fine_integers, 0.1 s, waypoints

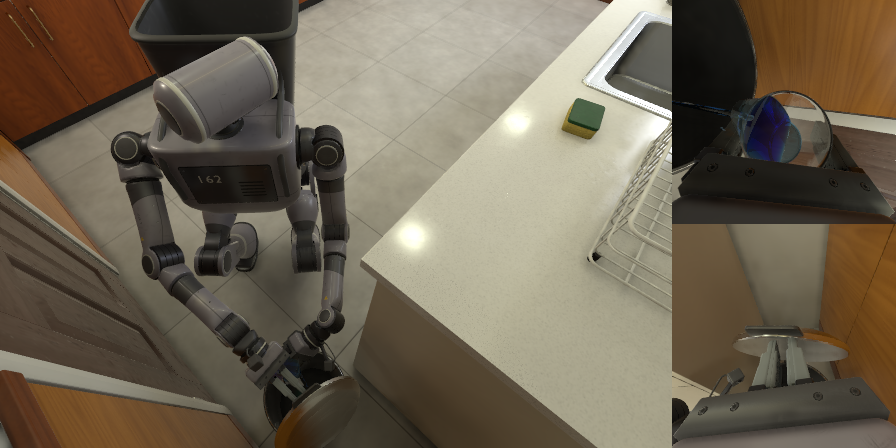R 618 161 570, 62 68 -40, 75 -67 2, 14. L 548 92 440, 54 -75 -39, 4 -44 90, 82. Camera 700 244 1427, -54 3 -84, 4 100 1
61768,16106,56968,-21046,-9555,-13953,1386,54808,9227,44007,19707,4028,5454,8198

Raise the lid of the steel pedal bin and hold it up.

61719,16108,56888,-21052,-9557,-13939,1390,54914,9167,44081,19356,4283,5349,7190
